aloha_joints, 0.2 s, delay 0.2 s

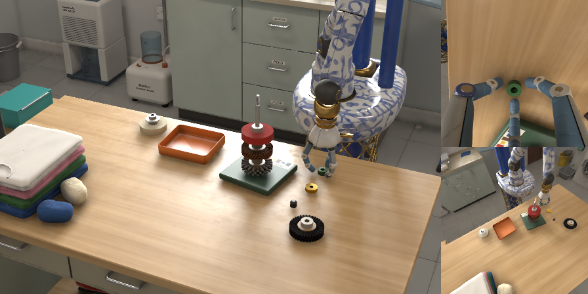R joints -36 29 -26 132 31 25 -3, 385 77 19, 0 0 -100, 98 -22 0, 43, tips 0 -30 146, 25 14 146, -25 15 146. Torso joints 574. Base. Camera 2023 522 1105, -77 -37 -52, -42 91 -2
[-0.636, 0.510, -0.453, 2.304, 0.542, 0.432, -0.047, 0.30, 0.000, -0.030, 0.146, 0.025, 0.014, 0.146, -0.025, 0.015, 0.146, 0.574, 0.000, 0.000, 0.000]

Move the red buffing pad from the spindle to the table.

[-0.714, 0.441, -0.539, 2.296, 0.451, 0.513, 0.029, 0.39, 0.000, -0.037, 0.146, 0.032, 0.019, 0.146, -0.032, 0.019, 0.146, 0.574, 0.000, 0.000, 0.000]
